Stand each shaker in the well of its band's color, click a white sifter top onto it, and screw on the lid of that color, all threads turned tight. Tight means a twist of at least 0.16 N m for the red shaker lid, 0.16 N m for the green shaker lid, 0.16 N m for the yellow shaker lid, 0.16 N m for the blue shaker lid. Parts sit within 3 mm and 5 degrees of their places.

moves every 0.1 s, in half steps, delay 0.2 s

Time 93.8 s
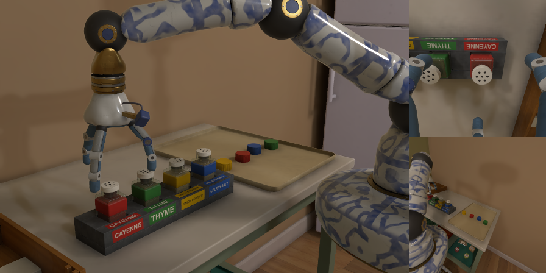C517 R457579444499600500406499465138t500425647i567539647m433539647e537507464

R564476593503484528500t500505500i491495500m509495500
R566486592506482532500t500505500i490494500m510494500
R568494593510480530500t500506500i490494500m510494500
R568498593513480527500t500507500i490494500m510494500
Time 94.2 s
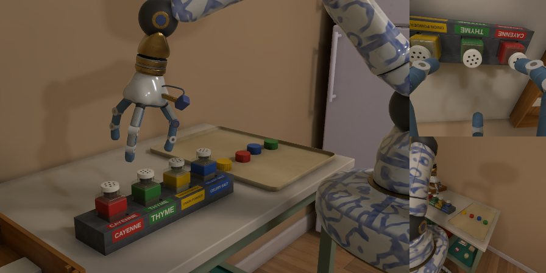C517 R469573463479598500413481455110t500435647i554531647m446531647e556487475

R564500593517480520500t500508500i490494500m510494500
R562504593518480511500t500508500i490494500m510494500
R562508593519482500500t500508500i490494500m510494500
R562510593519482494500t500508500i490494500m510494500
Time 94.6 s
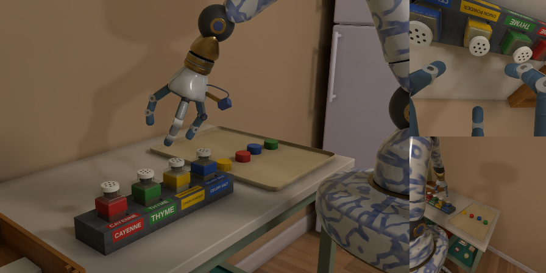C517 R482572481461592504424471442089t500443647i543525647m457525647e578474478

R560510592520480491500t500509500i495498500m505497500
R560512592520480491500t500512500i496498500m504498500
R560516594520482489500t500511500
R560518592520482489500t500507498i487492496m512493496
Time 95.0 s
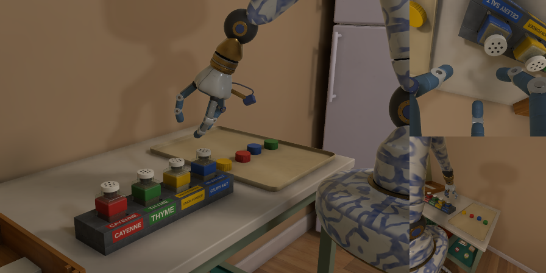C517 R497574504461591512435482426064t500455647i532519647m468518647e587472480

R560520592519480487500t500501500i499499500m501500500
R560522592516480484500t500505499i495497498m505497498
R558526593510482480500t500501501i505503501m495503501
R558528593504482473500m496502501
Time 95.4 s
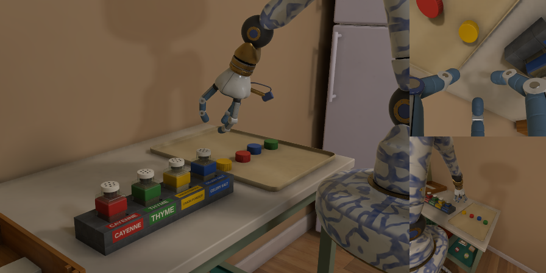C517 R509577522465592518445496417047t500464646i525514645m475515645e591471483

R558530595496482470500
R556532593489482468500i502501501
R555538591486482469500
R554544590485482473500
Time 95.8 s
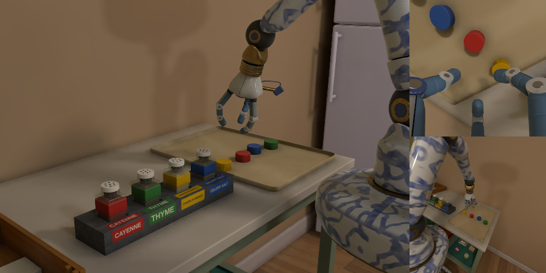C517 R523585544482597515460506409053t500465647i529517646m470517646e590475495

R550548583487484479500
R544552570489488487500e499550574
R527550544494492494500e500540552
R513540519499496498500
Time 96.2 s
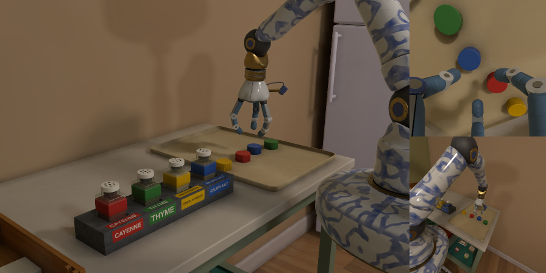C517 R535595562498600502473501404054t500465647i530517647m470517647e587485513

R503520503
R500506500
hold
hold
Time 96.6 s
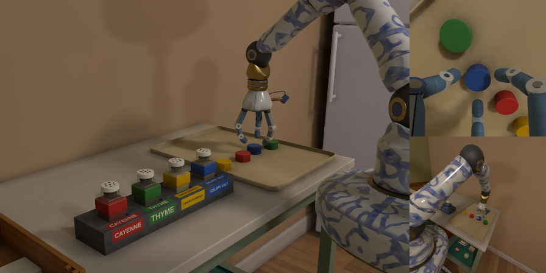C517 R538602566500600500476500403054t500465647i530517647m470517647e587491521

R497508497
R495518497
R496524499
R498526501t500503500i497499500m502499500
R500522500t500505500i495498500m504498500
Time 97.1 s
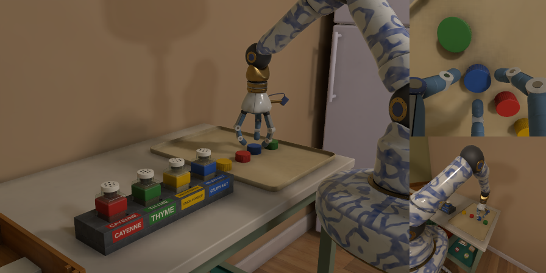C517 R537603566500600500476500403054t500465647i530517647m470517647e586492522

R500514500t500505500i495497500
Rt500505500i496497500m504498500
Rt500505500i496497500m504498500
Rt500505500i496497500m504498500
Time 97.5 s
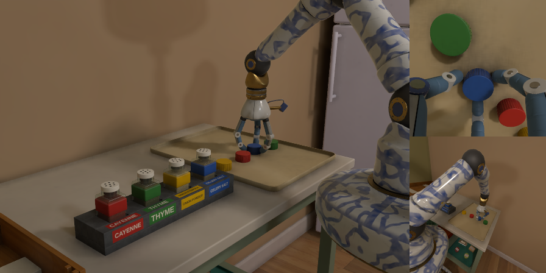C517 R537608566500600500476500403046t500469647i526516647m473516646e585494523

Rt500501500i499500500m501499500
R499494498t500503499i495497498m504497498
R499486498t500506497i491495496m508495496
R502476499t500509497i488493495m511493496
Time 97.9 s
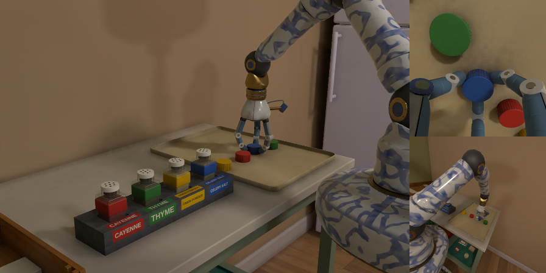C517 R537608566500600500476500403041t500472647i524514647m475515647e585494523

R500470500t500509497m511494496
R500478500i490494496
hold
hold
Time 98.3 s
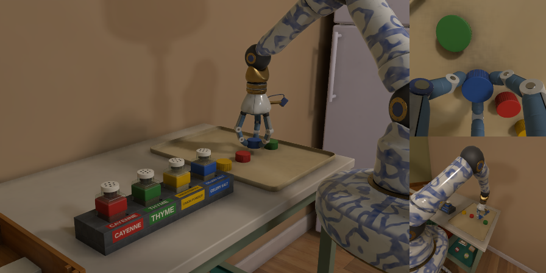C517 R537604566500600500476500403038t500473646i523513646m476514646e586492522

hold
R496480489503496501500
R487458473508488506500
R477444449522476516500
R468442428533464525500
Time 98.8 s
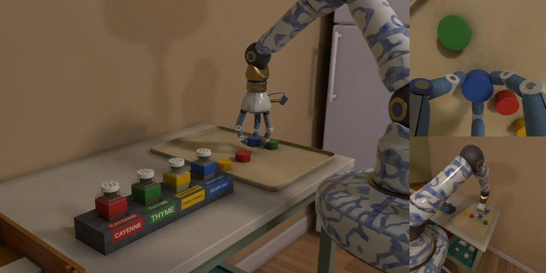C517 R537601565499600501477501403038t500473646i523513646m476514646e586490520

R462444416536454526500
R458448411532450521500
R456454409522446510500
R456458409514446498500
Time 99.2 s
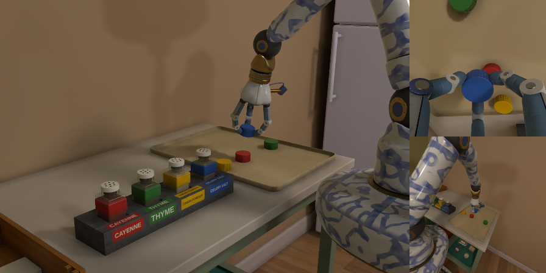C517 R529589551481596520500521402038t500474646i523513646m476514646e592477501

R454462412508444493500
R454464410506442492500
R451468409505444488500
R449474407500444481500
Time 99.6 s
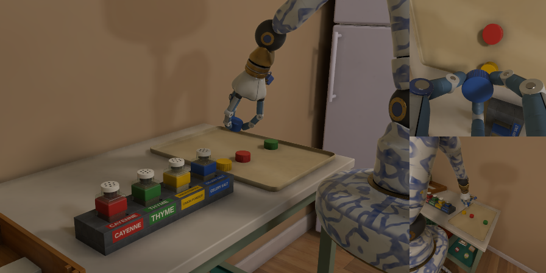C517 R519579532470592523538534414038t500474646i523513646m476514646e596471487

R446480406492446469500
R447486408486450458500
R449498414486456458500
R456514422488464464500
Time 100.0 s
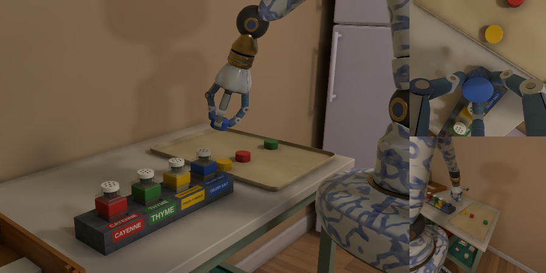C517 R509573511476596511575526439038t500474646i523513646m476514646e593472488

R473528450493476479500
R487532479498488492500
R496520493
R499508498
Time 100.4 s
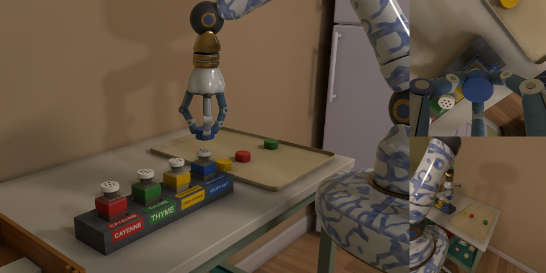C517 R500576495500600500592500461038t500474646i523513646m476514646e576481499

hold
hold
hold
hold
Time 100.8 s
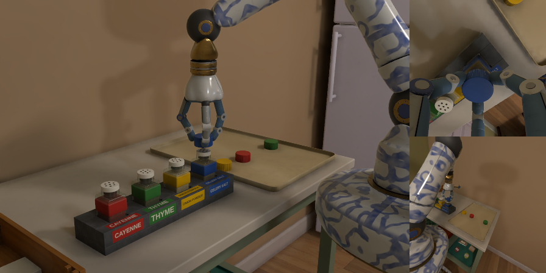C517 R500579494501600500593499463038t500474646i523513646m476514646e574482500

R501504496
R501510491
R501514491
R501516497
R500514500
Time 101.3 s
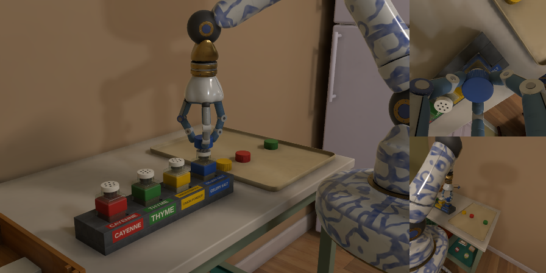C517 R500580493500600500593499462038t500474646i523513646m476514646e574483500

R500514500
R500516500501500502500
R500516500
R500510500
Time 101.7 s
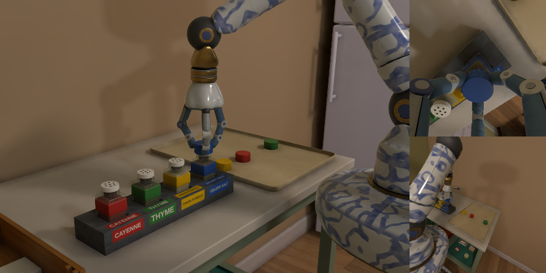C517 R500583493501600500593499463038t500474646i523513646m476514646e573483501

hold
hold
R500504500500506500500m510493496
R500508500500514500500
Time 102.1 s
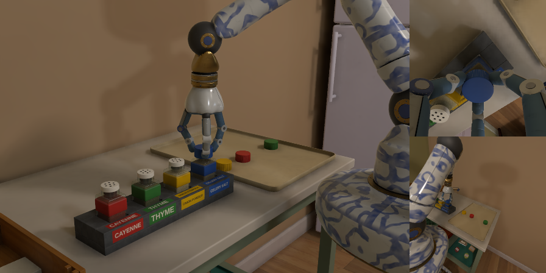C517 R500585493500600500593500462038t500474646i523513646m476514646e572484501

R500508500500524500500
R500506500500538500500
R500506500498566501500
R500506500498592501500
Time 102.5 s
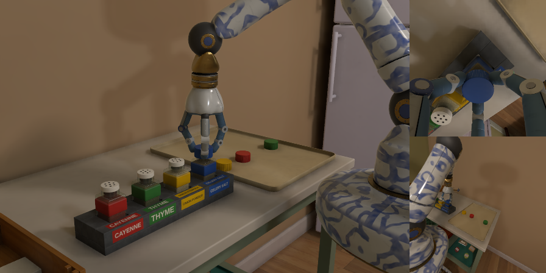C517 R500586493499600500589501453038t500474646i523513646m477514646e572484500

R500506500498604501500
R500506500498606501500
R502506499498606501500
R501506497498608501500
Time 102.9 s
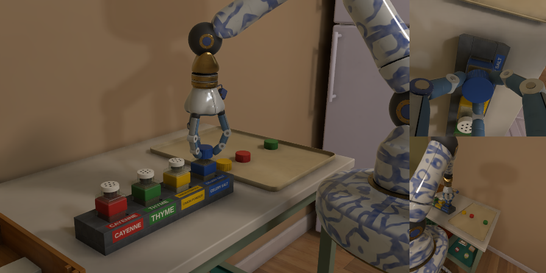C517 R500586493500600500545500411038t500474646i523513646m477514646e571482496

R499506498498608501500
R499506498499606503500
R499504498499606503500
R501504497498608501500
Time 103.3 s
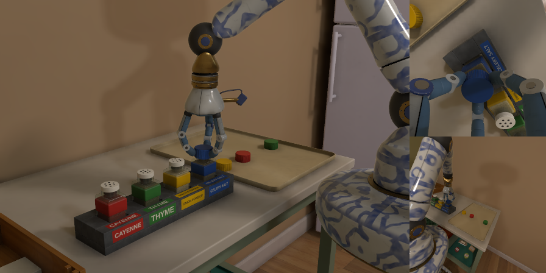C517 R501586493500600500477500403038t500473646i523513646m476514646e570480490

R499506498498608501500
R499504498498606501500
R499504498498606501500
R499506498499608503500
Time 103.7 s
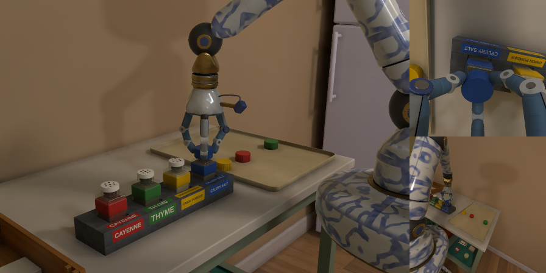C517 R501586493500600500414500449038t500473646i523513646m476514646e569479485

R499504496499606503500
R499504496498606501500
R499506498498606501500
R499504498499608503500
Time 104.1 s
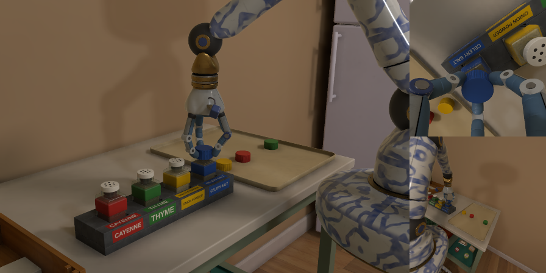C517 R500586493500600500406500535038t500474646i522513646m476514646e568479481

R499504498499608503500
R499504498499608503500
R499504498498608501500
R499504498498606501500
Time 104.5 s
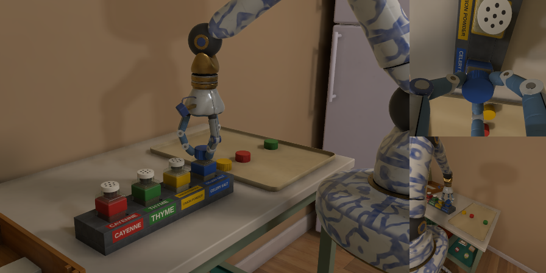C517 R500587493500600500460500591038t500474646i522513646m476514646e567479477

R499506498498606501500
R499506498500606500500
R499504498500608500500m509492496
R499504498499608503500
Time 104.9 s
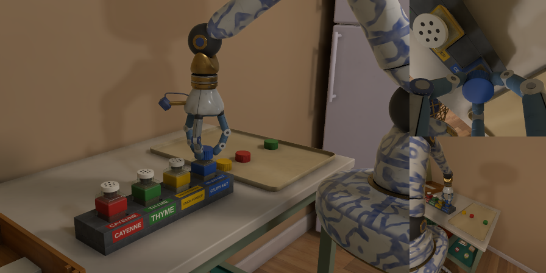C517 R500587493500600499528501596038t500474646i523514646m476515646e566479473

R499506498499606503500
R499504496500602500500t500506498i492495497m507493497
R501504496499586498500t500502499i497499499m502498499
R501504496498562501500t500499500i500501500m499500500
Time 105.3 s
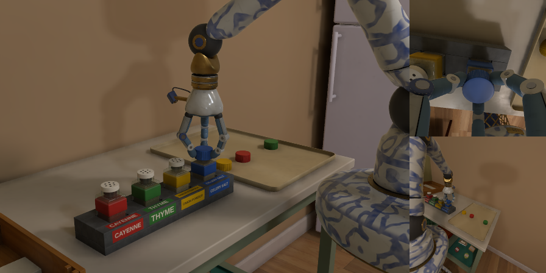C517 R500587493499600500592501538038t500474646i523513646m477515646e565480469

R501504497498534501500t500499500i500501500m498501500
Rt500498500i500501500m498501500
Rt500498500i501501500m497501500
Rt500494500i504503500m495502500
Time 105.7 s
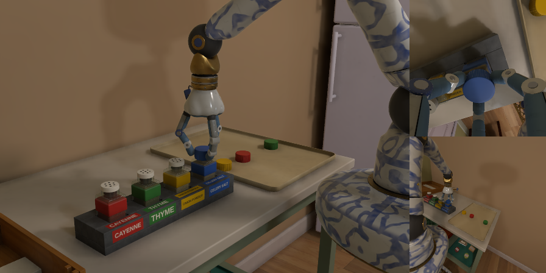C517 R500587493500600500600500491041t500473646i526514646m476516646e564480466

Rt500494500i504504500m496501501
Rm497501501
R500500500500486500500i501501500
R501500502502464499500m499500500
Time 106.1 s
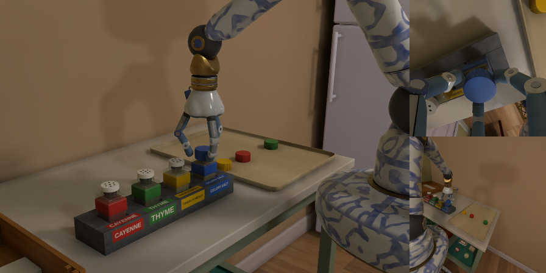C517 R500587493500600500600500491050t500468646i529517647m472517646e564480466

R501498502502438499500t500499500
R501498502500414500500
R501498502500400500500
R501498502502396499500
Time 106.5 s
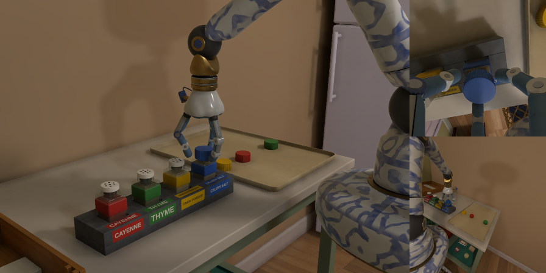C517 R500587493500600500599500517054t500466646i530518647m470517646e564480468

R501498502502396499500
R501498504502396499500
R501498504501394497500
R503500501499396498500
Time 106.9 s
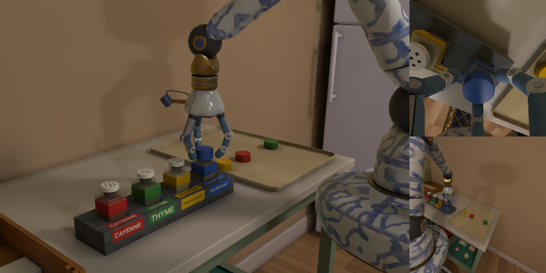C517 R500587493500600500559500581054t500465646i530518647m470517646e566479472

R500500500500396500500
R500500500502394499500
R500500500501396497500
R500500500499396498500
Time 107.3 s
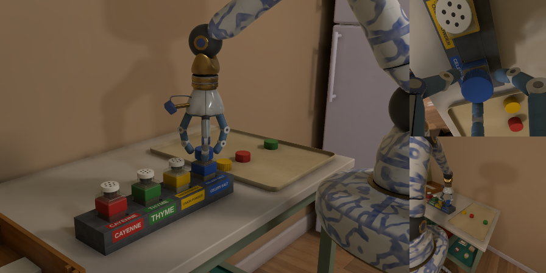C517 R501587493500600500483500599054t500465646i530518647m470517646e567479476

R501500502500396500500
R501500502502396499500
R500498500501396497500
R500500500501396497500
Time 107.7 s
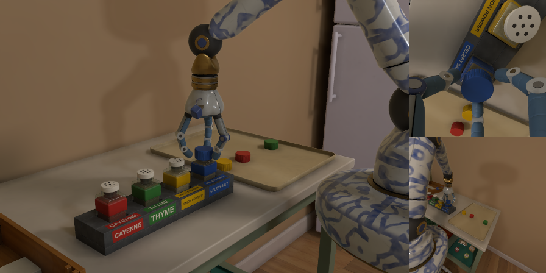C517 R501587493500600500424500565054t500465646i530518647m470517646e568479480

R500500500502396499500
R500500500502394499500
R500500500501396497500
R500500500501396497500
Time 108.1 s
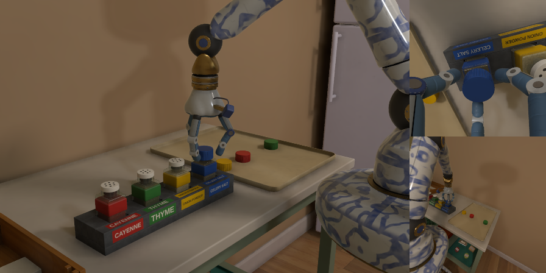C517 R501587493500600500402500481054t500465646i530518647m470517646e569479484

R500500500499410498500t500504500i496497500m504498500
R501500502499432498500
R501500502500458500500t500504500i496497500m504498500
R502500499500482500500t500504500i496498500m504498500
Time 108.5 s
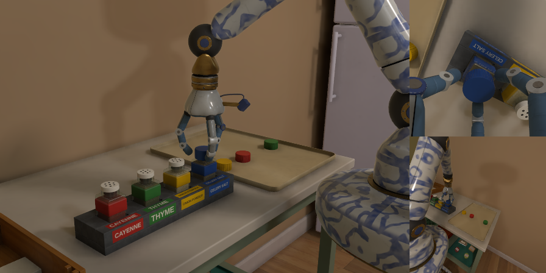C517 R501587493500600500441500419053t500466646i530517647m471517646e570480488

R502500499500510500500t500504500i496498500m504498500
R500500500500538500500t500504500i496497500m504498500
R500500500500566500500t500504501i500500499m499500500
R500500500499592503500t500504501i500501500m499500500
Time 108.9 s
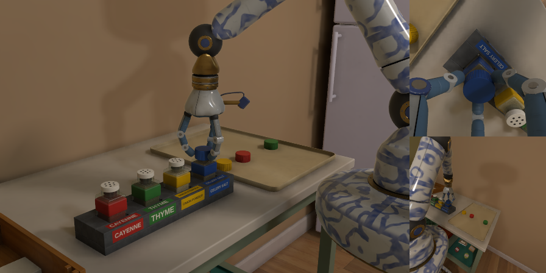C517 R501587493500600500455500411042t500471646i525515647m475515647e570480489

R500500500499606503500t500501500i495499499m503497499
R499500498498608501500t500503498i490496497m508495497
R497500499498610501500t500506497i486493495m512493496
R498500501499610503500t500508497m512494496
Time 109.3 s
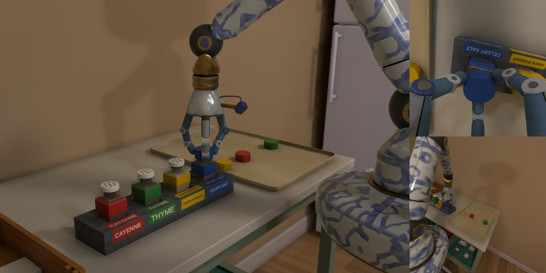C517 R501587493500600500410500455040t500474647i526514647m475515647e569480485

R500500500501610502500t500508497m511495496
R500500500500610500500
R500500500498610501500
R500500500499610503500
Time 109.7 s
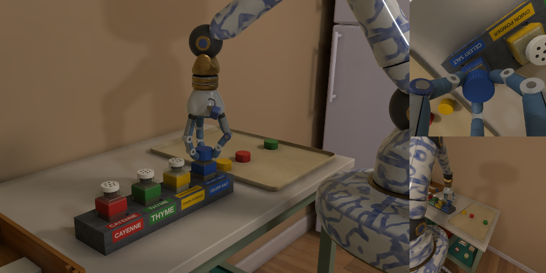C517 R501587493500600500407500536038t500474646i525512647m477513646e568479481

R500500500499608503500
R500500500499610503500
R500500500500610500500
R500500500500610500500
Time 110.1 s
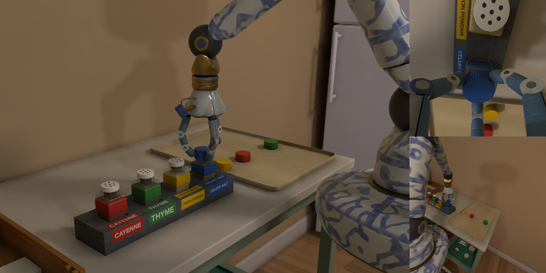C517 R501587493500600500464500593038t500474646i525512647m477513646e567479477

R498500501499610503500
R500500500499608503500
R500500500500608500500
R500500500500610500500
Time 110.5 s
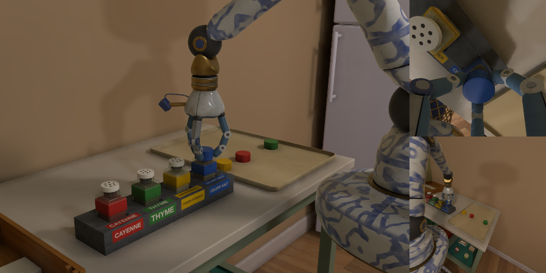C517 R501588493500600500545500589038t500474646i525512647m477513646e566479473

R500500500501596502500i486497495
R500498500501572502500
R501498502500546500500i483502496m507489497
Ri483504496m505486497
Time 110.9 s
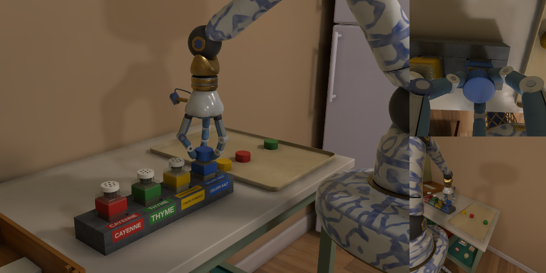C517 R500588493500600500595500532038t500474646i527508646m480517646e564480468

Ri483506496m504483496
R502500499500502500500
Ri485504496m505484496
R502500499500498500500t500504499i494500499m503494499
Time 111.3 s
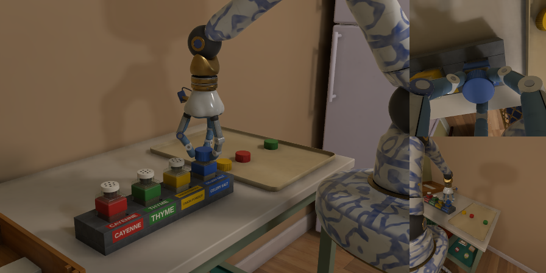C517 R500588493500600500599500513038t500474646i526507646m480519646e564480467

R502500499500492500500t500501500i500499500m500501500
R500500500500492500500t500499500i501501500m499501500
R500500500t500499500i501502500m498501500
Rt500498500i501502500m497501500
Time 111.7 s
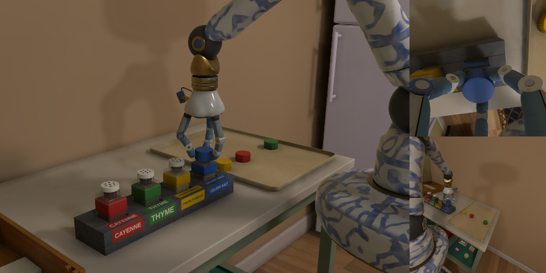C517 R501588493500600500599500516039t500473647i527507647m481520646e564480468

Rt500497500i502502500m497501500
Rt500492500i505507500m492501500
Ri503508500m492499500
R500498500t500499500i498505500m497496500
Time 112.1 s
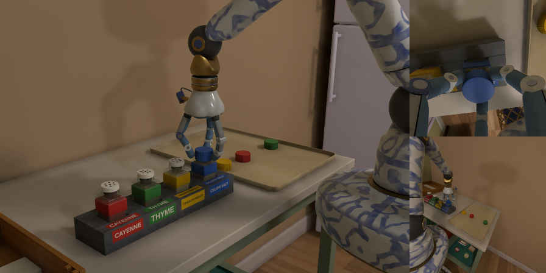C517 R501588493500600500598500518046t500470647i529509647m477521646e564480468

R500484500500496500500t500499500i499503500m497497500
R503464501500488500500
R507458516500476500500t500499500i501501500
R512464538500462500500i500501500
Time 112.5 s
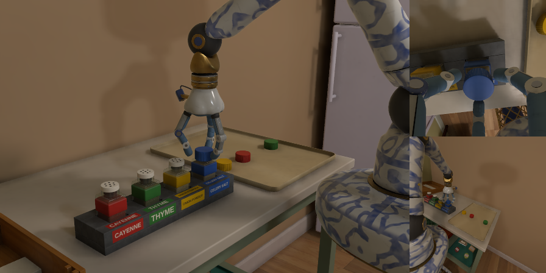C517 R500586493500600500598500519052t500466647i530516647m471518646e565480468

R515478554500448500500
R519492559502440499500
R520502561502436499500
R518510561502436499500
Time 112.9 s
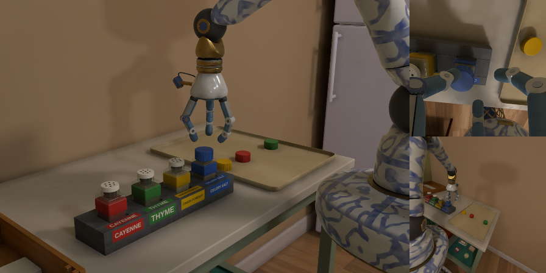C517 R503579502500600500587501550054t500465647i530517647m470518646e569478471

R517514560502436499500
R518516555501434497500
R518518555501434497500
R516522556500436500500
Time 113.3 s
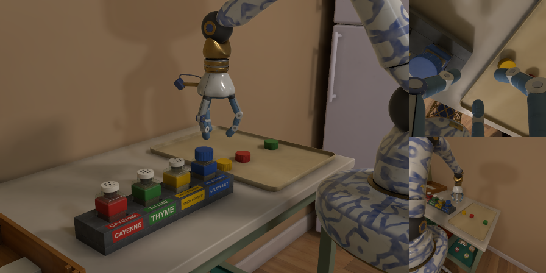C517 R507581515500600500553500585054t500465647i530517647m470518646e569478478

R515528554500436500500
R517536553502436499500
R511548541502438499500
R506558523500442500500
